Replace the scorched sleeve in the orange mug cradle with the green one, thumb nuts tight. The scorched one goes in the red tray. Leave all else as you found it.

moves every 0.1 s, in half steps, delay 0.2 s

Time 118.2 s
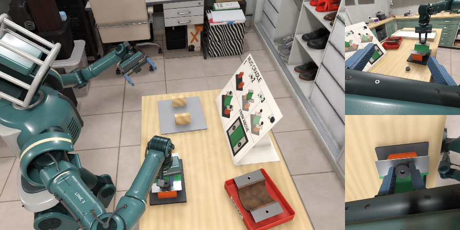C543 R473727403500600500402500481029e443672334 L452682511550508414417533454110e359714559

hold
R500500500500474500500
R500500500500428500500e500494500 Le502500501
R500500500500392500500
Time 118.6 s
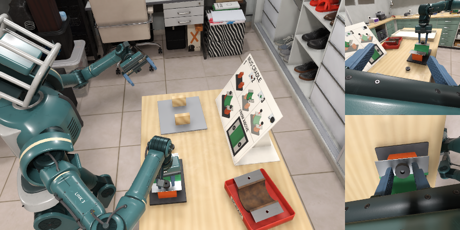C543 R473727403500600500402500481039e443672334 L452682511550508414417533455110e359714559

R500500500500380500500
R500500500500378500500
R500500500500380500500
R500500500500380500500
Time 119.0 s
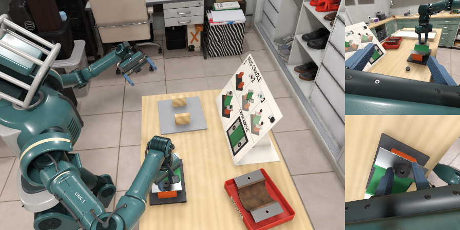C543 R472727403500600500434500424039e443672334 L452682511550508414417533454110e359714559

R500500500500380500500e500494500 Le502500501
R500500500500380500500
R500500500500380500500
R500500500500380500500
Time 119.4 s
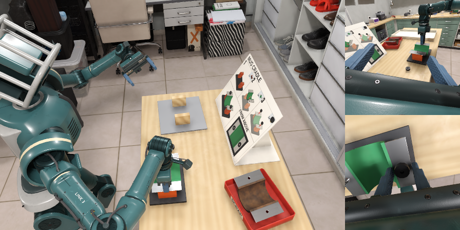C543 R472727403500600500515500401039e444672334 L452682511550508414417533455110e359714559

R500500500500380500500
R500500500500380500500
R500500500502380501500
R500500500502380501500e498494499 Le502500501
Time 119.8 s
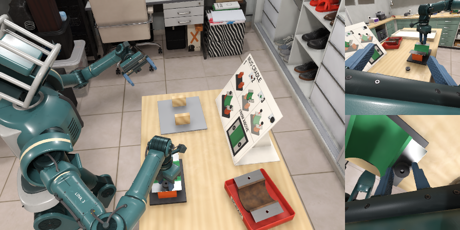C543 R472727403500600499586500448039e444672334 L452682511550508414417533455110e359714559

R500500500501380498500
R500500500501378498500
R500500500500380500500
R500500500500382500500
